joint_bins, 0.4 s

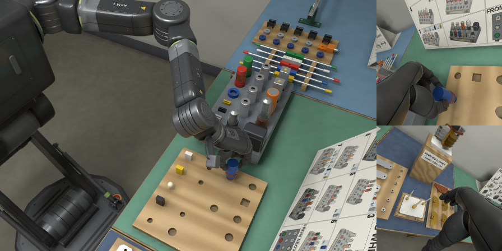R joints 111 75 -87 117 -105 85 -128, 444 -353 247, 0 0 -100, 98 -19 0, 96, tips 15 -12 123, 21 106 124, 4 106 125, -13 107 122, -28 104 102. L joints 89 30 -95 80 52 -88 99, 604 211 62, 0 0 -100, -71 -71 0, 13, tips 15 -26 124, 16 -64 125, 6 -43 64, -10 -41 57, -22 -41 51. Torso joints 307. Base. Camera 773 -259 807, -35 54 -77, 84 54 -1

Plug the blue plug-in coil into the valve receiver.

128 128 128 128 128 128 128 255 128 128 128 128 128 128 128 128 128 128 128 128 128 128 128 139 134 136 138 135 114 122 0 128 128 128 128 128 128 128 127 128 128 127 127 128 127 128 128 128 128 128
